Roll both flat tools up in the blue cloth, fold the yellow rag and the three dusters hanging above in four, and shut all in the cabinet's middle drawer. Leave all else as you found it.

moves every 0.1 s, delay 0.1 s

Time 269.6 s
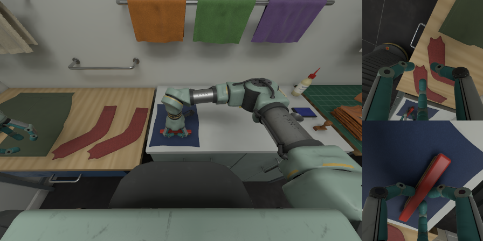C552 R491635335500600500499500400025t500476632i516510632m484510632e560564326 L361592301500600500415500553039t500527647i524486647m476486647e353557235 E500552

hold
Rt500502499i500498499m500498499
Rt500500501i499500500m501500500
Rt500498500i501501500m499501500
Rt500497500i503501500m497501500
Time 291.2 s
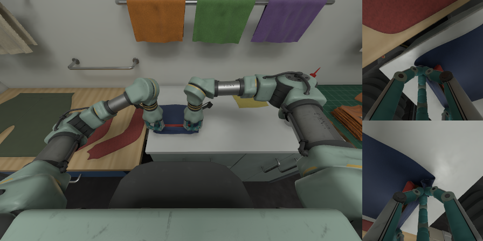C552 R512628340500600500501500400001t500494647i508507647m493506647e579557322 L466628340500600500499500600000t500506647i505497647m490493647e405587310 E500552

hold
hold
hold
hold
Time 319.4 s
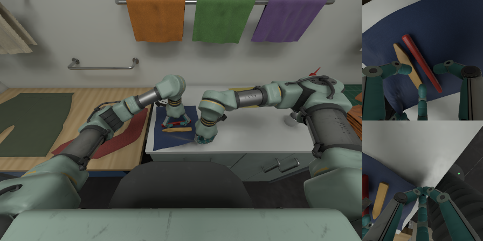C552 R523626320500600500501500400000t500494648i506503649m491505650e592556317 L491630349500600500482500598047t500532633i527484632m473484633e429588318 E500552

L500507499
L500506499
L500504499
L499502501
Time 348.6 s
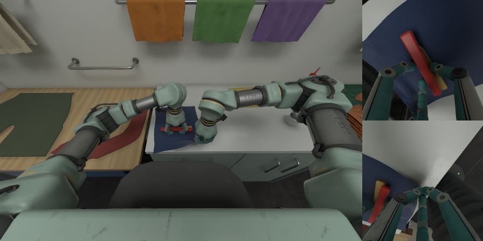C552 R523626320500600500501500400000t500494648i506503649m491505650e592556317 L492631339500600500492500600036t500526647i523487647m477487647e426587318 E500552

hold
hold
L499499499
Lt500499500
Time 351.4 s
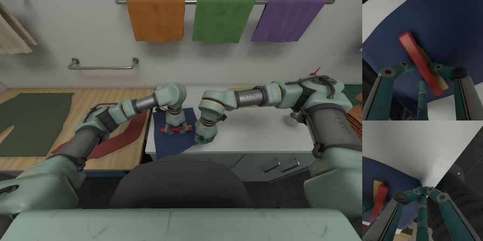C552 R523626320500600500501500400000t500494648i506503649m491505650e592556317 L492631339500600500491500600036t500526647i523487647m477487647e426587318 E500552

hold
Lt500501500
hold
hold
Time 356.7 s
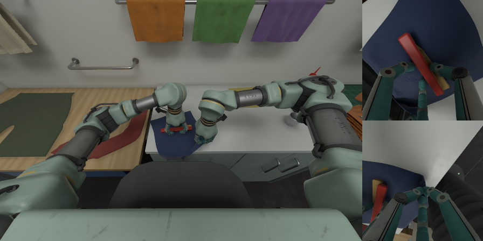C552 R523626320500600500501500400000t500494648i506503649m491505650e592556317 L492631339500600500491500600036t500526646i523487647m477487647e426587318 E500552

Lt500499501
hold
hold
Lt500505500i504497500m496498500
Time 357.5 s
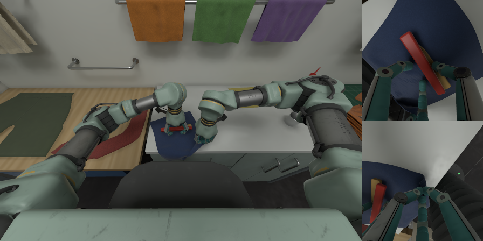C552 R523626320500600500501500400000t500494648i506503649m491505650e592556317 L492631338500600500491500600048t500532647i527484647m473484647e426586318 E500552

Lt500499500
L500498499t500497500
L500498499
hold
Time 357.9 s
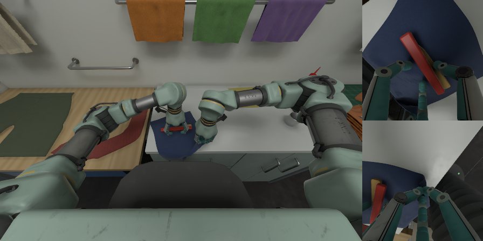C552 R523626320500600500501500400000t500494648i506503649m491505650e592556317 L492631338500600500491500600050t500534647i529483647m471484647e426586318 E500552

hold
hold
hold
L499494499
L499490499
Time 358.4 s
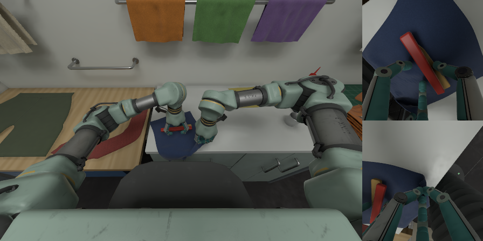C552 R523626320500600500501500400000t500494648i506503649m491505650e592556317 L492631339500600500491500600050t500533647i529483647m471484647e426586318 E500552

L498483500
L496479500
L494479501
L493482501500499500500
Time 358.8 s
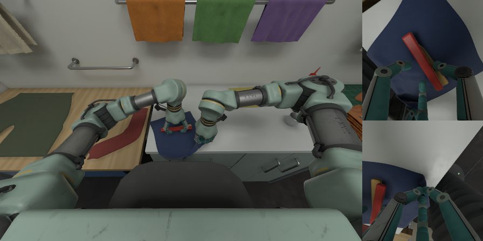C552 R523626320500600500501500400000t500494648i506503649m491505650e592556317 L491626339500600500491500600050t500533647i529483647m471484647e424581320 E500552

L491485502500498500500
L489487503
L486488505500497500500
L483489506
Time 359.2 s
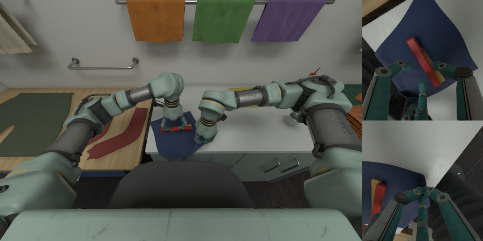C552 R523626320500600500501500400000t500494648i506503649m491505650e592556317 L488621340500600500489500599050t500533647i529483647m471484647e421577320 E500552

L480490507500497500500
L478491508500497500500
L476492509500497500500e484499495
L474493510
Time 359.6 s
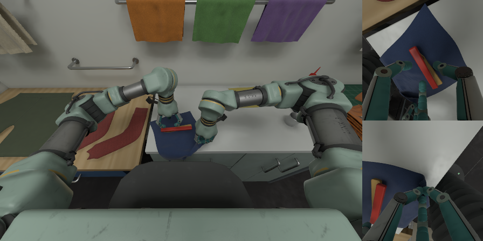C552 R523626320500600500501500400000t500494648i506503649m491505650e592556317 L482618343500600500486500599050t500533647i529483647m471484647e416574319 E500552

L473495511500498500500
L473496511500498500500
L477497510500498500500
L482498507500498500500
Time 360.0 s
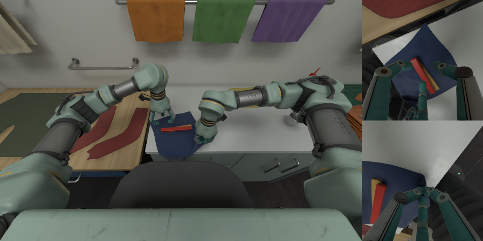C552 R523626320500600500501500400000t500494648i506503649m491505650e592556317 L473617346500600500483500599050t500533647i529483647m471484647e410574317 E500552

L489499504
hold
hold
hold
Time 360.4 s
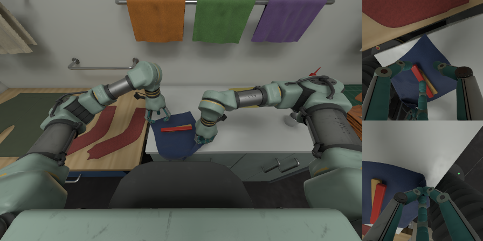C552 R523626320500600500501500400000t500494648i506503649m491505650e592556317 L470617348500600500482500598050t500533647i529483647m471484647e409575316 E500552

hold
L498499500t500494500i496503500m505503500
L495501502500498500500
L491504504500497500500t500494500i496503500
L488506506500496500500t500499500i498501500
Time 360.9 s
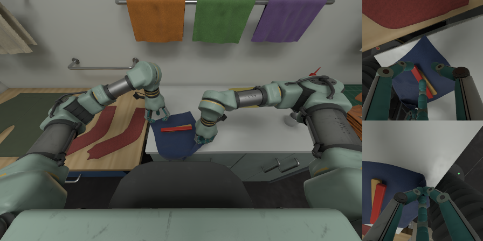C552 R523626320500600500501500400000t500494648i506503649m491505650e592556317 L469618349500600500481500598041t500528647i525486647m475486647e408575316 E500552

L487508507501495500500t500494498i493504498m507504498
L487509507501495500500t500498500i497501500m502501500
L488511506500495500500t500496498i495502498m505503498
L489511506500495500500t500501501i501499501m499499501
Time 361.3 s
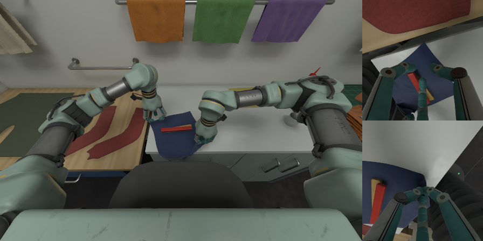C552 R523626320500600500501500400000t500494648i506503649m491505650e592556317 L465621351500600500476500597032t500524646i521488646m479488646e406577315 E500552

L491511504500494500500
L493512503500494500500t500502501e502514496
L496512502500495500500
L498513501500496500500
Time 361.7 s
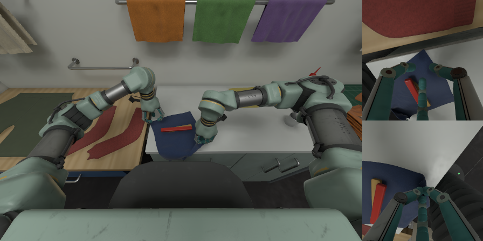C552 R523626320500600500501500400000t500494648i506503649m491505650e592556317 L462625353500600500469500595033t500525647i521487647m479488647e405581313 E500552

L499513500
L500513499501498500500
L500514499
L500513499
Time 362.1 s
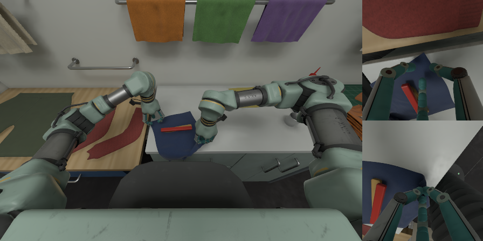C552 R523626320500600500501500400000t500494648i506503649m491505650e592556317 L461629353500600500467500594034t500525647i521487647m479488647e406584312 E500552

L500511499
L500508499
L500504499
hold
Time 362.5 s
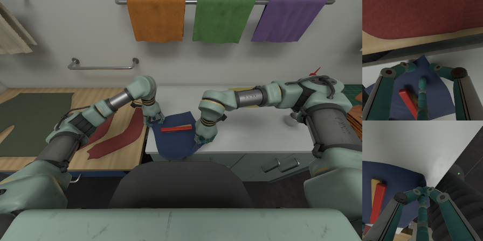C552 R523626320500600500501500400000t500494648i506503649m491505650e592556317 L462633353500600500467500594033t500525647i521488647m479488647e406587311 E500552

hold
Lt500496500i497502500m504502500
Lt500495500i496502500m504503500
Lt500495500i496502500m505503500
Lt500495500i496502500m505503500
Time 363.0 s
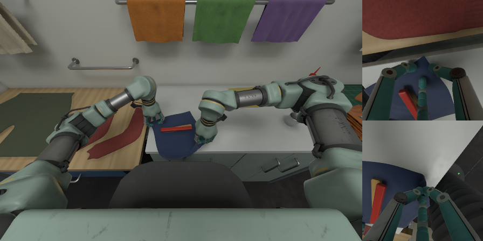C552 R523626320500600500501500400000t500494648i506503649m491505650e592556317 L461633353500600500467500594028t500522647i519489646m481489647e406587311 E500552

Lt500495500i496502500m505503500
Lt500495500i497502500m505503500
Lt500495500i497502500m505503500
Lt500495500i497502501m505503500
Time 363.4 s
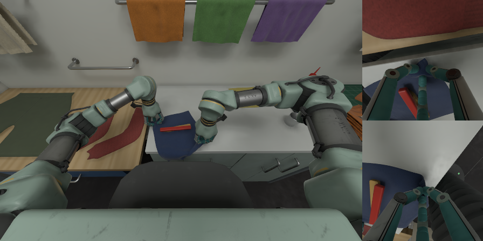C552 R523626320500600500501500400000t500494648i506503649m491505650e592556317 L462633353500600500467500594016t500516647i515491646m487492647e406587311 E500552

Lt500495500i497502501m505503500
Lt500495500i496503500m505503500
Lt500494500i495503500m505503500
Lt500494499m506503499
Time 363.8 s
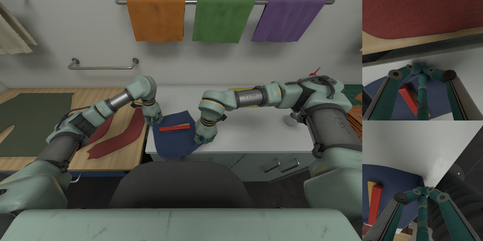C552 R523626320500600500501500400000t500494648i506503649m491505650e592556317 L462633353500600500467500594006t500510647i511493647m491495647e406587311 E500552

Lt500493499i494503499m502501499
Lt500497499i493504499
hold
hold
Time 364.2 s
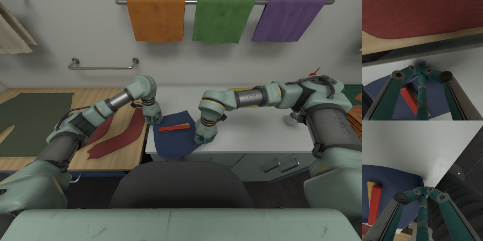C552 R523626320500600500501500400000t500494648i506503649m491505650e592556317 L462633354500600500467500594002t500508648i507496648m491494648e406587311 E500552

Lt500493497i494503496m508505496
Lt500489495i491505493m512507493
Lt500488494i489506492m514508492
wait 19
L499500498t500485492i484509489m518511488
L499498499t500482489i479512485m523514484
L499496499t500481489
L500493500m524514483
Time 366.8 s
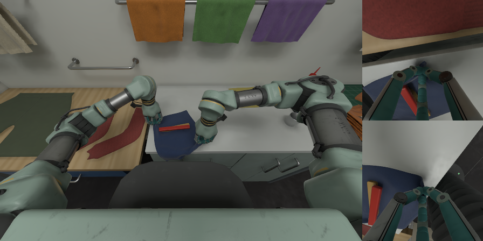C552 R523626320500600500501500400000t500494648i506503649m491505650e592556317 L461633354500600500467500594000t500506647i506497647m491494648e406587311 E500552

L500492500i479511485
L500493501500501500500
L500495501
L500497502500502500500
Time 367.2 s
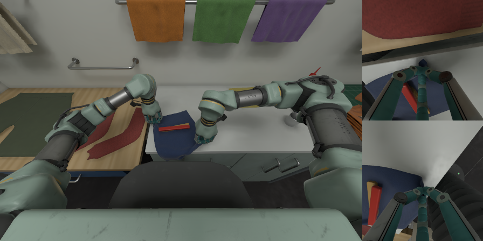C552 R523626320500600500501500400000t500494648i506503649m491505650e592556317 L461631354500600500467500594000t500506647i507497647m491494648e406585311 E500552

L501498503500503500500
L501498504
L501498505500503500500
L501498505
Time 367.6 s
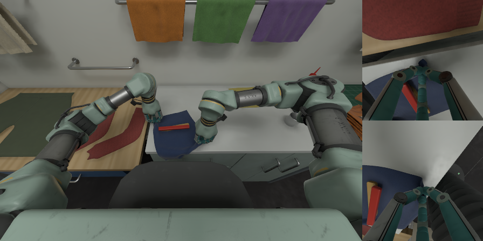C552 R523626320500600500501500400000t500494648i506503649m491505650e592556317 L462631355500600500470500595000t500506647i507497647m491494648e407585312 E500552

L501499506500503500500
L501499507501503500500
L502498508501503500500
L502498508501503500500
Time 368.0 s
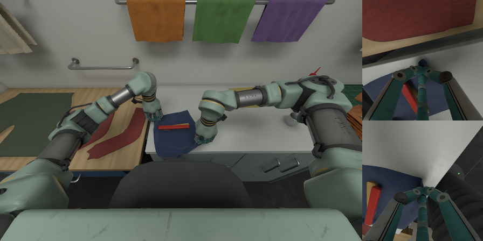C552 R523626320500600500501500400000t500494648i506503649m491505650e592556317 L462631358500600500473500596000t500506647i506497647m491494648e409586313 E500552

L502498509
L502499509500503500500
L502499510
L503499511500503500500
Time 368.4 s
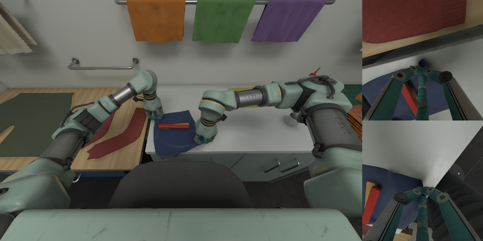C552 R523626320500600500501500400000t500494648i506503649m491505650e592556317 L463631361500600500476500597000t500506647i506497647m491494648e411585314 E500552

L502498511
L502498509500502500500
L502498507e512503503
L501498505501501500500
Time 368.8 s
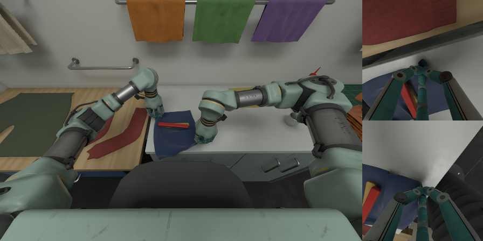C552 R523626320500600500501500400000t500494648i506503649m491505650e592556317 L463631365500600500478500598000t500506647i506497647m491494648e414585315 E500552

hold
hold
hold
hold
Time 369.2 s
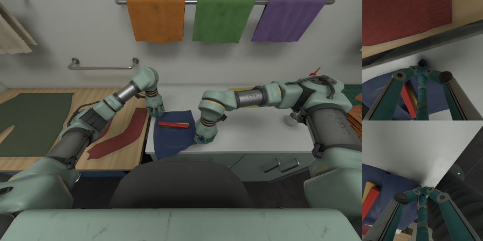C552 R523626320500600500501500400000t500494648i506503649m491505650e592556317 L463631365500600500478500598000t500506647i506497647m491494648e415586315 E500552

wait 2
R500500497
R501502495t500514491i481489485m522488485
R501504492t500498496i498499494m505498493
R501504492t500482500i515509499m490506497
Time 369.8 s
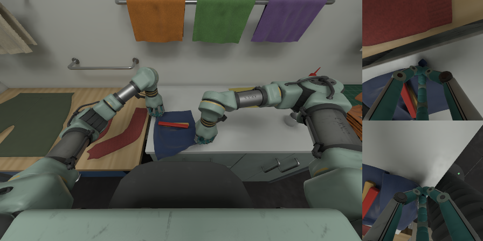C552 R523627319500600500501500400000t500493647i506503648m491504649e592557317 L464631365500600500478500598000t500506647i506497647m491494648e415586315 E500552

R501504492t500482499i516510498m487509498
R501503493t500484500i515509500m486509500 L500499499
R501502495t500495499i507504499m493504500
Rt500499500i502501500
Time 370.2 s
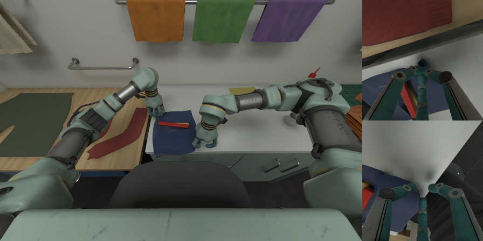C552 R523628317500600500501500400035t500474646i521512646m478513646e593558317 L463631366500600500478500598000t500506647i506497647m491494648e415586315 E500552

hold
hold
hold
hold
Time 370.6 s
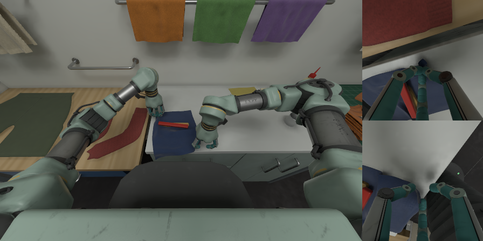C552 R523629317500600500501500400035t500475647i522512646m478513646e593558317 L464631366500600500478500598000t500506647i506497647m491494648e415586315 E500552

hold
R500495499
R501489499
R501480500
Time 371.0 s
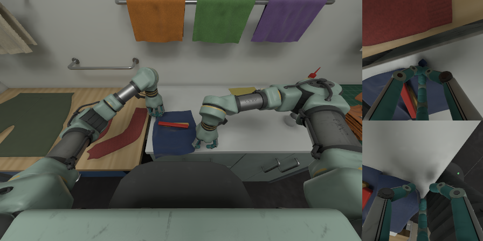C552 R524628317500600500501500400034t500475647i522512646m478513646e593558317 L464631366500600500478500598000t500506647i506497647m491494648e415586315 E500552

R502473502
R501471504
R501474506
R500481511500499500500
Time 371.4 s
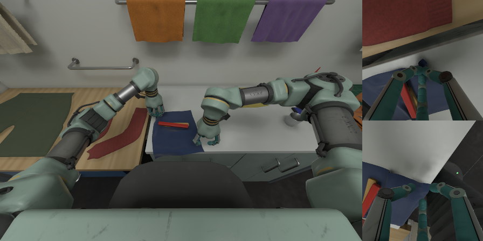C552 R524619318500600500501500400034t500475647i522512646m478513646e594552317 L464631365500600500478500598000t500506647i506497647m491494648e415586315 E500552

R499487516500498500500
R497492523
R496494528500498500500
R494495534500498500500
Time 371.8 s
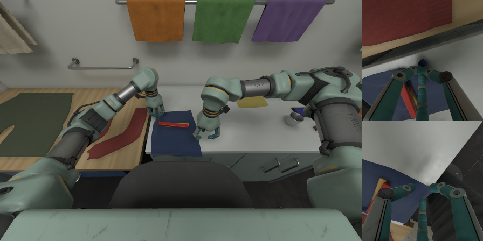C552 R523616325500600500502500400034t500475647i522512646m478513646e593549317 L464631366500600500478500598000t500506647i506497647m491494648e415586315 E500552

R494495538500498500500
R492496541501498500500
R492496542501498500500
R491497543501498500500
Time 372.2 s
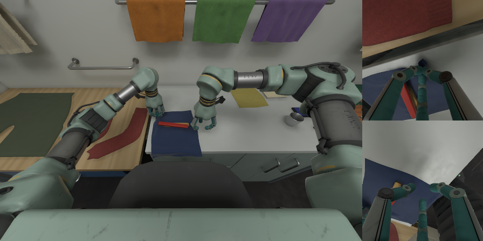C552 R522615336500600500504500400034t500475647i522512646m478513646e590548318 L464631365500600500478500598000t500506647i506497647m491494648e415586315 E500552

R491497542500498500500
R491498539500498500500
R490499536501498500500
R489501533501497500500
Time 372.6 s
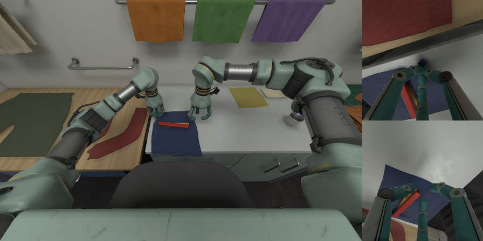C552 R519615350500600499507499400034t500475647i522512646m478512646e583547321 L464631365500600500478500598000t500506647i506497647m491494648e415586315 E500552

R488504531
R487508530501498500500
R486513528501498500500
R485516527501498500500
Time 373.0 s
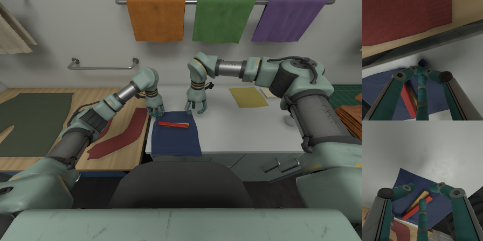C552 R514617362500600500510500400034t500475647i522512646m478512646e573548324 L464631365500600500478500598000t500506647i506497647m491494648e415586315 E500552

R485518524500498500500
R485518521500498500500
R487516518500498500500
R490512513
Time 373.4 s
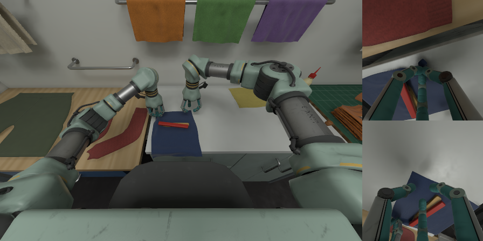C553 R510623364500600499512499401034t500475647i522512646m478512646e565551320 L464630360500600500479500598000t500506647i506497647m491494648e416585309 E500552

R493508509501499500500
hold
hold
hold
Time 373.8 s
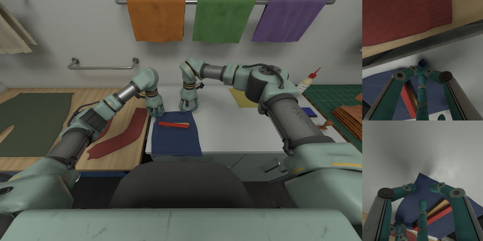C553 R509625366500600500512500401034t500475647i522512646m478512646e561553320 L465630360500600500479500598000t500506647i506497647m491494648e416585309 E500552

R501499499
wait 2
R501501500t500502500i498499500m502499500
R501503500t500507498i492496497m508496497
R502505501t500502499i498499499m502499499
R502506501t500507498i492496497m508496497
